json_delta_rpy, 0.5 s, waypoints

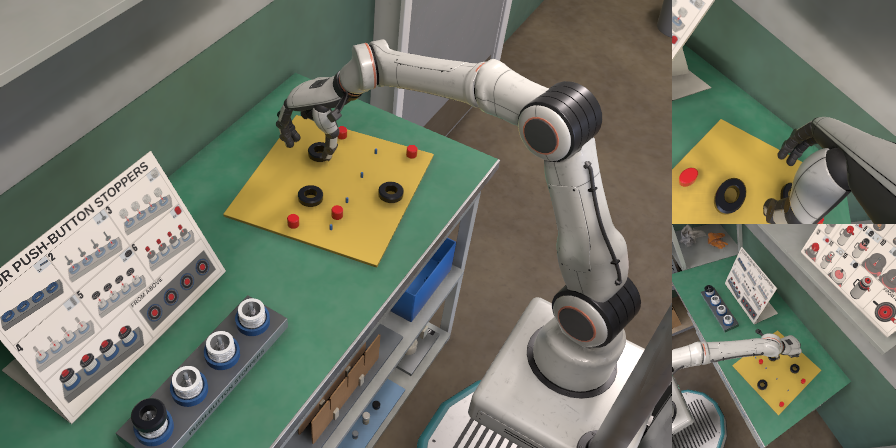R 749 -93 119, 2 0 -100, 100 3 2, 69, tips 22 21 177, 34 112 178, 9 111 178, -14 57 94, -30 55 85. Base. Camera 15 884 1201, 38 -56 -74, -83 -56 0

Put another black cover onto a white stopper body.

{"arm": {"position": {"x": 29.9, "y": -82.4, "z": -42.2}, "rotation": {"roll": -0.2, "pitch": -0.4, "yaw": -0.8}, "thumb": {"thumb_x": 0.1, "thumb_y": -0.7, "thumb_z": 0.0}, "index": {"index_x": 0.0, "index_y": 0.2, "index_z": 0.0}, "middle": {"middle_x": 0.0, "middle_y": 0.8, "middle_z": 0.0}, "ring": {"ring_x": -0.1, "ring_y": 0.0, "ring_z": 0.2}, "little": {"little_x": -0.1, "little_y": 0.2, "little_z": -0.8}}, "base": {"forward": 0.1, "left": 0.2, "turn_left": 0.0}}
